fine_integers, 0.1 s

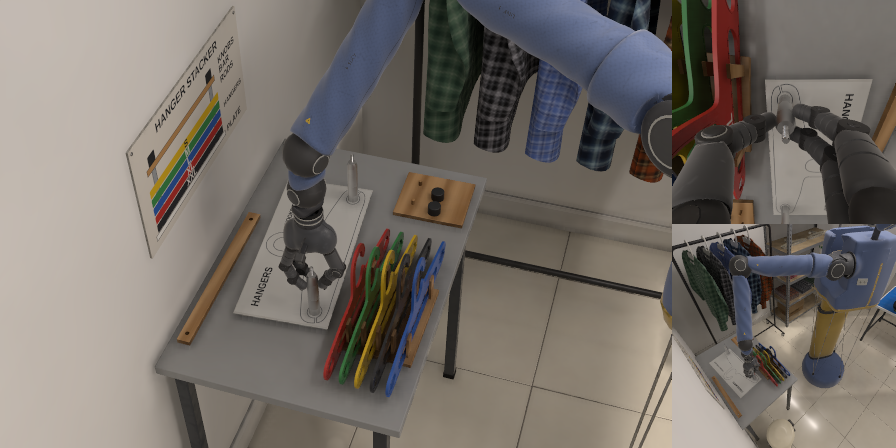R 334 -859 893, 0 0 -100, 52 -86 0, 14, tips 0 -21 176, 15 20 178, -15 10 177. Base. Camera 1211 303 2504, -45 -55 -71, -75 66 -3
33429,-85950,89293,-30263,-8423,65,1393,0,-2120,17592,1517,2013,17796,-1517,1032,17670,0,0,0

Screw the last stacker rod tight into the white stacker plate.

33770,-85881,89357,-30259,-8422,7,2378,0,-2663,17592,1517,2669,17796,-1517,2039,17722,8,3,4
